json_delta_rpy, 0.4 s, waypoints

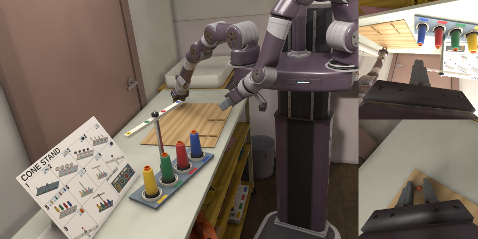R -226 -751 31, -36 -53 -77, -83 56 0, 28. L 271 -191 280, -12 -76 -63, 99 -16 1, 0. Base. Camera 1331 353 795, -74 -53 -42, -52 84 -13

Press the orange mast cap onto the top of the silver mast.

{"right": {"position": {"x": -0.4, "y": 0.0, "z": -4.3}, "rotation": {"roll": -0.1, "pitch": 0.0, "yaw": 0.0}}, "left": {"position": {"x": 0.7, "y": 0.1, "z": -0.2}, "rotation": {"roll": 0.3, "pitch": 0.0, "yaw": 0.1}, "grip": 0.03}, "base": {"forward": 0.1, "left": 0.0, "turn_left": 0.0}}
